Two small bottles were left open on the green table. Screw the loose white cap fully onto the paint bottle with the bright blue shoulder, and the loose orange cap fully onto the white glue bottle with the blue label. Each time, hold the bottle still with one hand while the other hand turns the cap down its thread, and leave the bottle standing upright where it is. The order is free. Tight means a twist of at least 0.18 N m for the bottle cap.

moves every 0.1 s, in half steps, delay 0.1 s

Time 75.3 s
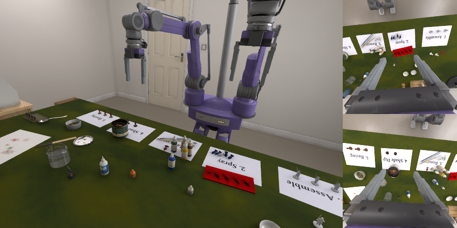C523 R459542439500600500588500453080e527479517 L561524380500600500588500453080e607481470

hold
R500502500 L500502500
Re500488500 Le502484506
R500502500e500474500 L500502500e504470509
R500502500e502462499 Le506456511
Re499458498 Le506452511
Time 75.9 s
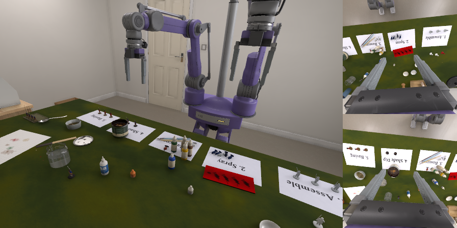C523 R459542439500600500588500453080e527476517 L561524380500600499588500453080e607478470

Re499456496 Le504452509
Re498460494 L501502502e503456507
R500500500e498466494 L501500502e501464504
R500498500e498476494 L500498500e501474502
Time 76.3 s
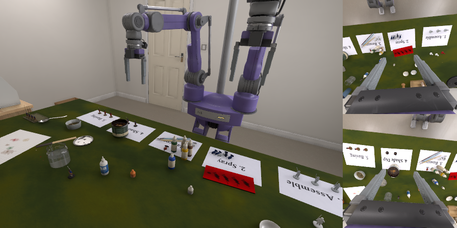C523 R459542439500600500588500453080e527467516 L561524380500600499588500453080e608467472

R500498500e499488496 Le500488500
hold
hold
hold
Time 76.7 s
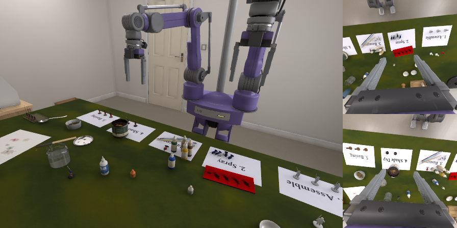C523 R459543438500600500588500453080e527464516 L561525380500600500588500453080e608464473

hold
R499502496500500500460 L497502497500500500465
R501510485497494497460 L485508495501504504500
R505520468492488496460 L471518492502512510500
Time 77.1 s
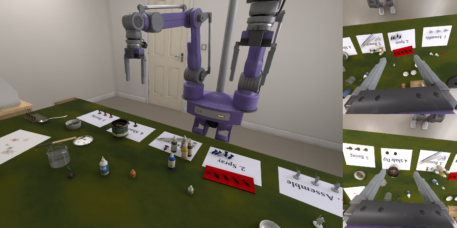C523 R459542438500600500588500453080e527464516 L561524380500600500588500453080e608464473

R507538440485478495461 L448536486500520517500
R511554415478470491500 L423550478498528524500
R510562402473464491500 L408558472497534527500
R511564398472462493500 L404562472496534529500
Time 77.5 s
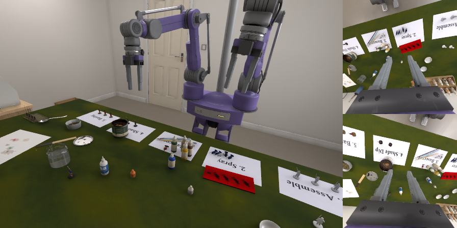C523 R460551426505599489594492468038e522466510 L550532377488599501580510441045e606465468

R513564397471464496500 L404564472492534531500
R514564396469464497500 L404562472490534531500
R513564397469464497500 L405560474490534531500
R511562398468464499500 L405560474489532532500
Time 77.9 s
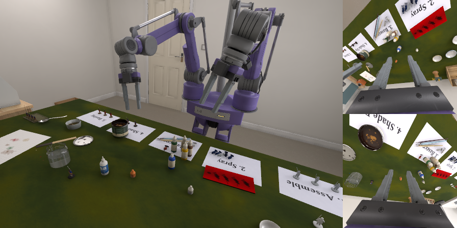C523 R463565403514595471599485499038e514473498 L528546371466594502558523421045e600470459

R511562398467466502500 L404562472486532531500
R512562401467468504500 L406560471484530532500
R510562408470472505500 L406560471482528532500
R510560419472478504500 L407560473480528531500
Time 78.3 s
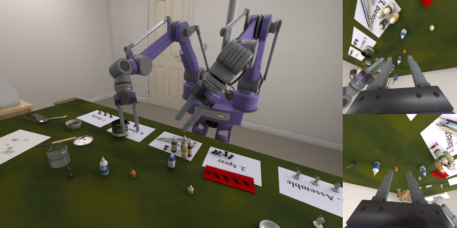C523 R465579380523586454595489529038e506485485 L507560365446584505530525408045e592479448

R511556434478482504500 L407558475478528532500
R511550449484488504500 L411554474479524529500
R506538466490492502500 L416550476480520527500
R503524480494496500500 L420546481481518524500
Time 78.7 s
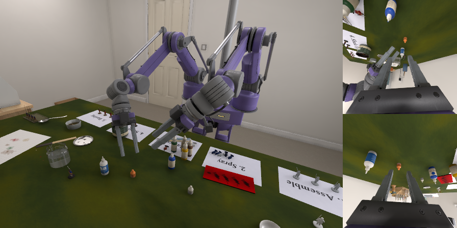C523 R467592365528578444590498543038e501498475 L486573359429570506506514401045e583493437

R503512490 L429536486485512518500
L439528491489508515500
L456520495491506510500
L473512497496504506500
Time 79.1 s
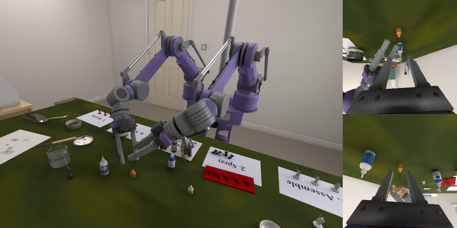C523 R468595362529576442590500545038e501501473 L470582356420559506494502400045e575507430

L489504498
hold
hold
hold
hold
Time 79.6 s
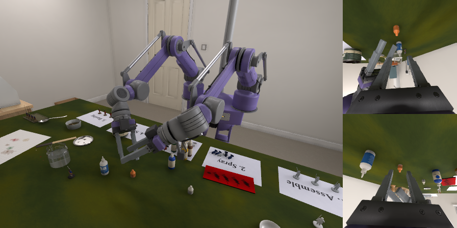C523 R468595362529576442590500544038e501501473 L466583356418557507492500400045e574511429

R502504495500500500491
R507512489
R511522483
R511526479
R511526479
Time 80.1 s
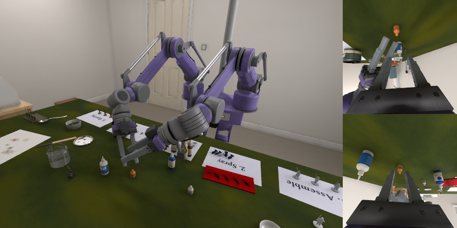C523 R469598360529576442590500545029e501504472 L466583356418557507492500400045e574510429

R509522484
R507516489
R504510492
hold
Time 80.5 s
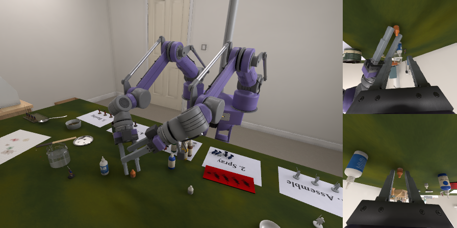C523 R471603356529576442590500544029e501508469 L466583356418557507492500400045e574510429

hold
R500500500
hold
hold
R500500500500500500471
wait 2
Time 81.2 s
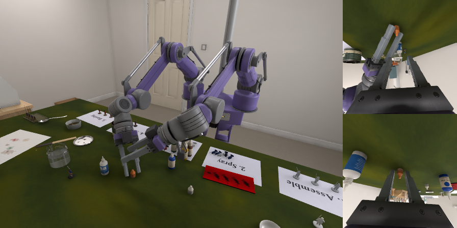C523 R471603356529576442590500544028e501509468 L466583356418557507492500400045e574510429

hold
hold
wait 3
L507500497
L524502495
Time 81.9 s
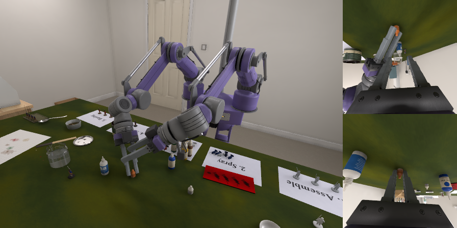C523 R471603356529576442590500544016e501509468 L466583356418557507492500400045e574510429

R500496500 L552502491
R500488500 L582502486
R490470502 L573504490
R471446502 L533508496
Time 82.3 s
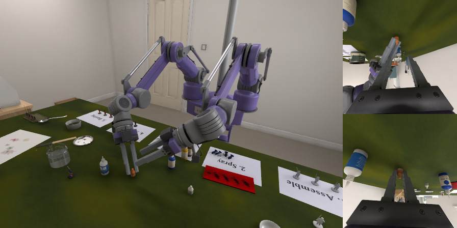C523 R471601356529576442590500544016e501508469 L480584353418557506492500400045e579506429

R446432503 L474508505
R420432504500502500500 L419506511
R414442505 L395506516
R421458506 L399506516
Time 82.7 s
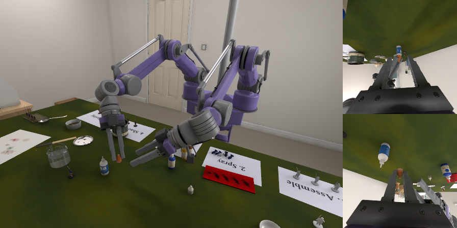C523 R457587357528577443590500544016e498506472 L470585355418557507492500400045e577509428

R441476503498502501500 L423506512
R467494502 L453508507
R484502502 L478506504
hold
